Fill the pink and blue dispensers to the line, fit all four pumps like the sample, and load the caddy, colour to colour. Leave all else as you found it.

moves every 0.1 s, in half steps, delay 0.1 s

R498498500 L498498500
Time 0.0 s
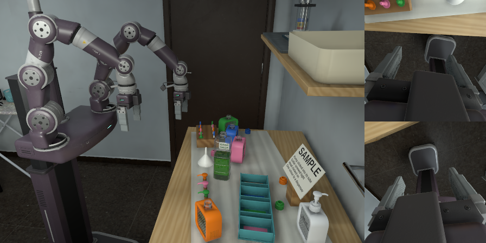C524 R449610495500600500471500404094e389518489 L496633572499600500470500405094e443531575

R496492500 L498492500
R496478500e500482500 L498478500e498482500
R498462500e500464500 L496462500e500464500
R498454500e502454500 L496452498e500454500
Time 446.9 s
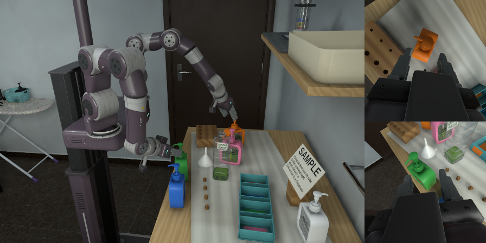C524 R489643500549551570581502442056e459544459 L558640577540587530561500421056e487540570

R491520530
hold
R498498502500500500500
R498498500
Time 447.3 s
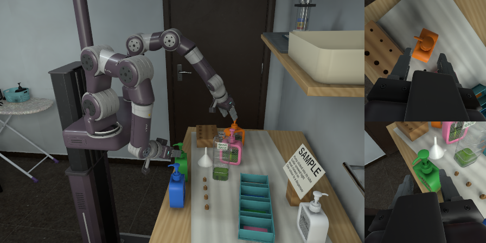C524 R487647507546550573585499447056e463550462 L558640577540587530561500421056e487540570

hold
hold
hold
R500500500 L498500500
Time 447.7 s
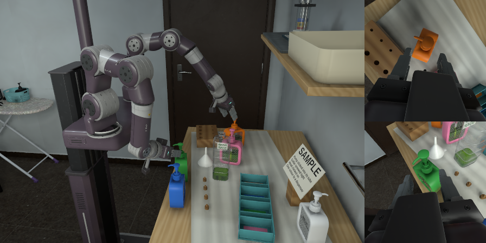C524 R487647507546550573585500447056e463550462 L558640577540587530561500421056e487540570

hold
hold
L498498500
hold
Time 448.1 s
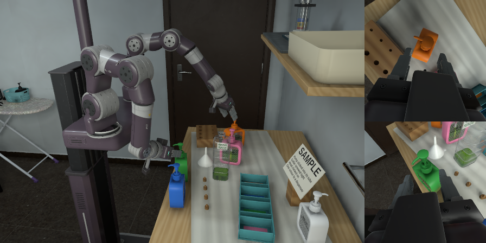C524 R488647507546550573585500447056e463550462 L558640577540587530561500421056e488540570

hold
hold
hold
L500504502
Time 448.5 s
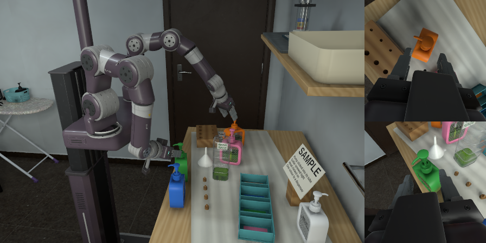C524 R488647507546550573585500447056e463550462 L558640577540587530561500421056e488540570

L512526510
R498498500 L524550519
L528558523
L524554521
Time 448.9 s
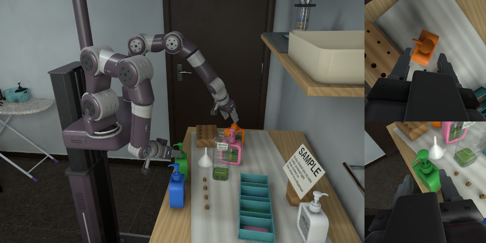C524 R487647506546550573585500447056e463550462 L561645579539587531561500421056e491544570

L518542516
L510528510
L506516506
L502508504
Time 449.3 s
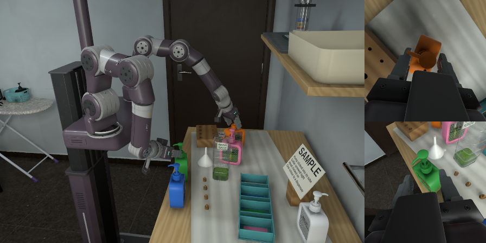C524 R488647507546550573585500447056e463550462 L565655582539587530561500421056e496552572

hold
hold
hold
L498498500502500500460
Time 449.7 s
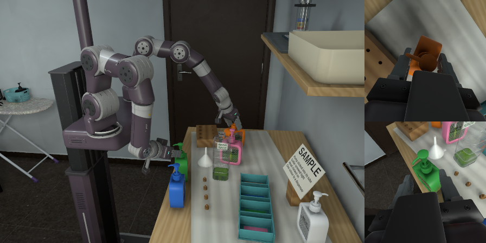C524 R488647507546550573585500447056e463550462 L566656582539587530561500421056e497554572

L498498500502500500460
L498498502500500500460
L498498502500500500490
L498498502500500498490
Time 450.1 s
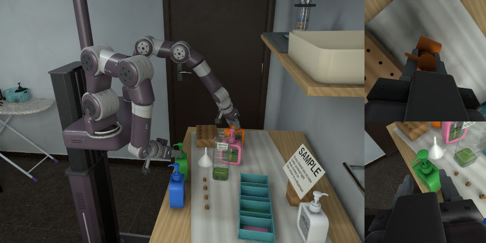C524 R488647507546550573585500447056e463550462 L566656582539587531561501421031e497554572

L498498500500500498490
hold
hold
hold
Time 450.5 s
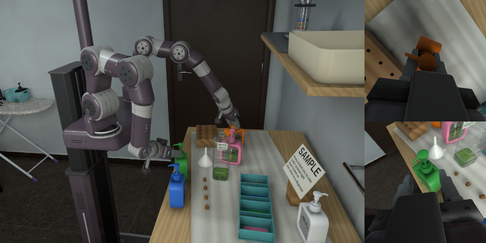C524 R488647507546550573585500447056e463550462 L566656582540586531561500421031e497554572

hold
hold
hold
hold
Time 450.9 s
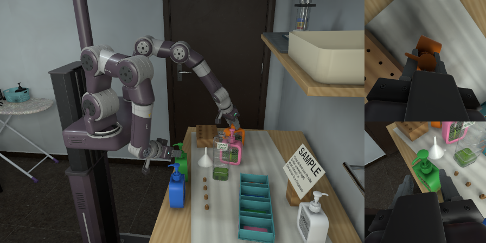C524 R488647507546550573585500447056e463550462 L566656582540586531561500421031e497554572

hold
hold
hold
hold
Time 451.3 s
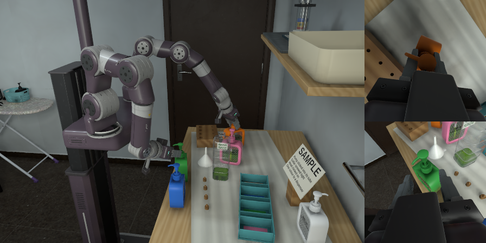C524 R488647507546550573585500447056e463550462 L566656582540586531561500421031e497554572

hold
hold
hold
hold
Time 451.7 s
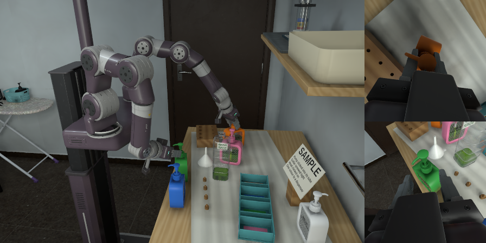C524 R488647507546550573585500447056e463550462 L566656582540586531561500421031e497554572

hold
hold
hold
hold
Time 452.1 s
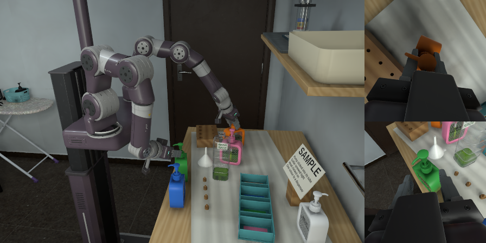C524 R488647507546550573585500447056e463550462 L566656582540586531561500421031e497554572

hold
hold
hold
hold
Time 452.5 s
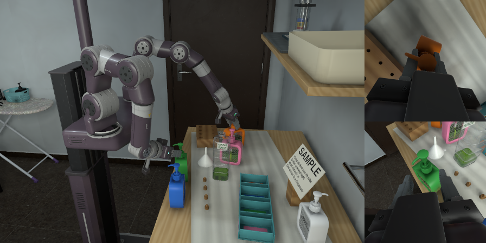C524 R488647507546550573585500447056e463550462 L566656582540586531561500421031e497554572

hold
hold
hold
L498468500
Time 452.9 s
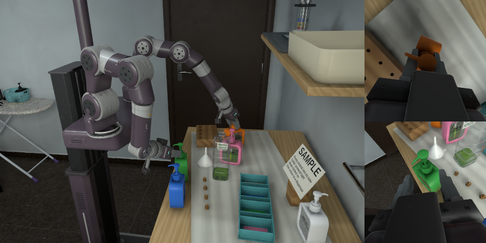C524 R488647507546550573585500447056e463550462 L566656582540586531561500421031e497554572

L500438500
L506410490500504498500
L510402478502508496500
L525402457504514492500
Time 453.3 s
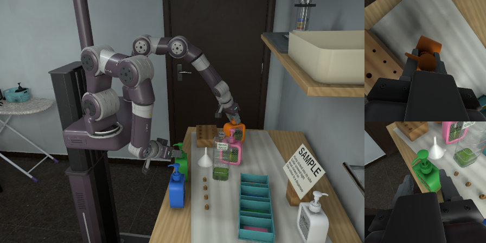C524 R488647507546550573585500447056e463550462 L566646582540586531560500420031e494546572

L537414435506520490500
L544426421508526488500
L542434415508528486500
L536440411510532486500
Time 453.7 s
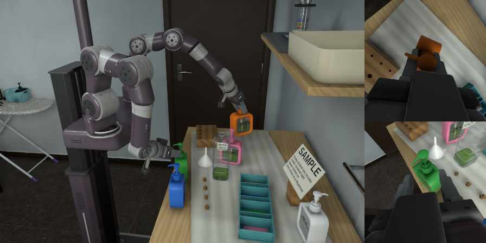C524 R488647507546550573585500447056e463550462 L573628570550582528549500413031e490539567

L526442409510534486500
L506450404510534486500
L486460402510534488500
L466480401508532492500
